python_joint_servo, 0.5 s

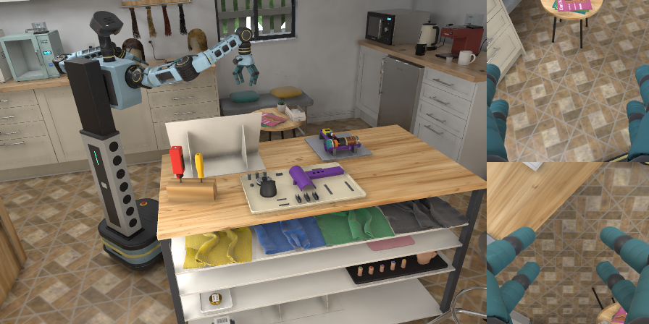R joints 153 79 -128 50 -98 115 54, 333 -678 338, 0 0 -100, -4 100 0, 55, tips 19 -36 131, 19 35 131, -19 35 131, -19 -36 132. L joints 81 99 -64 139 -99 52 -60, 463 278 315, 75 -25 -61, -32 -95 0, 112, tips 19 66 131, 19 -66 131, -19 -66 131, -19 66 131. Torso joints 685. Base. Camera -1056 -1710 793, 70 55 -46, 59 -81 -6
right.servo_j([2.666, 1.374, -2.227, 0.876, -1.717, 2.015, 0.935])
right.gripper.move(0.055)
right.move_thumb(0.019, -0.036, 0.131)
right.move_index(0.019, 0.035, 0.131)
right.move_middle(-0.019, 0.035, 0.131)
right.move_ring(-0.019, -0.036, 0.132)
left.servo_j([1.413, 1.724, -1.109, 2.427, -1.732, 0.916, -1.054])
left.gripper.move(0.112)
left.move_thumb(0.019, 0.066, 0.131)
left.move_index(0.019, -0.066, 0.131)
left.move_middle(-0.019, -0.066, 0.131)
left.move_ring(-0.019, 0.066, 0.131)
torso.move(0.685)
base.move(0.000, 0.000, 0.000)

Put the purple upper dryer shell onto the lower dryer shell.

right.servo_j([2.669, 1.375, -2.227, 0.876, -1.720, 2.016, 0.933])
right.move_index(0.019, 0.036, 0.131)
right.move_middle(-0.019, 0.036, 0.131)
left.servo_j([1.415, 1.726, -1.108, 2.431, -1.732, 0.917, -1.051])
base.move(0.129, -0.042, -0.279)
